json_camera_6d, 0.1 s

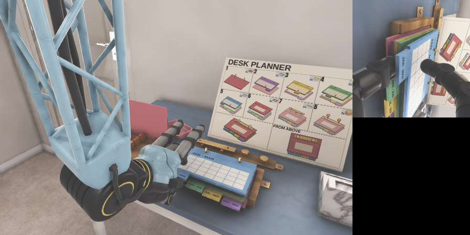R 9 134 570, 43 16 89, 24 -97 5, 28, tips 0 -29 176, 30 114 166, 0 23 178, -30 114 166. Base. Camera 450, -2 -89 -46
{"arm": {"position": [0.009, 0.134, 0.570], "rotation": [-0.872, -0.192, 0.451, 0.241, -0.969, 0.054], "gripper": 0.028, "thumb": [0.000, -0.029, 0.176], "index": [0.030, 0.114, 0.166], "middle": [0.000, 0.023, 0.178], "ring": [-0.030, 0.114, 0.166]}, "base": [0.000, 0.000, 0.000]}

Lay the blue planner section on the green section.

{"arm": {"position": [0.010, 0.141, 0.576], "rotation": [-0.873, -0.208, 0.440, 0.322, -0.926, 0.200], "gripper": 0.032, "thumb": [0.000, -0.033, 0.175], "index": [0.030, 0.121, 0.161], "middle": [0.000, 0.023, 0.178], "ring": [-0.030, 0.124, 0.158]}, "base": [0.000, 0.000, 0.000]}
